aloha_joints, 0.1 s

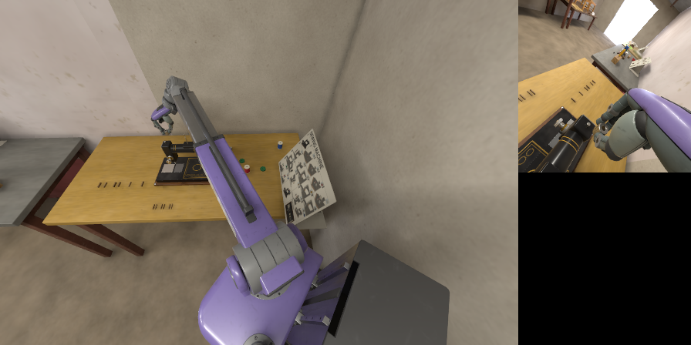R joints 25 98 226 35 -83 -67, 759 -209 1096, 2 2 -100, 74 67 2, 10, tips 15 35 121, 23 60 122, 6 59 123, -8 29 64, -17 31 57. Torso joints 697. Base. Head -55 52. Camera 0 109 1669, 35 -50 -79, -82 -58 0
[0.441, 1.709, 0.226, 0.617, -1.442, -1.172, 0.11, 0.015, 0.035, 0.121, 0.023, 0.060, 0.122, 0.006, 0.059, 0.123, -0.008, 0.029, 0.064, -0.017, 0.031, 0.057, 0.697, 0.000, 0.000, 0.000, -0.958, 0.908]

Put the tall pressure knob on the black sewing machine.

[0.411, 1.689, 0.232, 0.640, -1.448, -1.225, 0.00, 0.015, 0.047, 0.117, 0.023, 0.056, 0.121, 0.006, 0.050, 0.119, -0.008, 0.029, 0.063, -0.016, 0.031, 0.058, 0.697, 0.000, 0.000, 0.000, -0.958, 0.908]
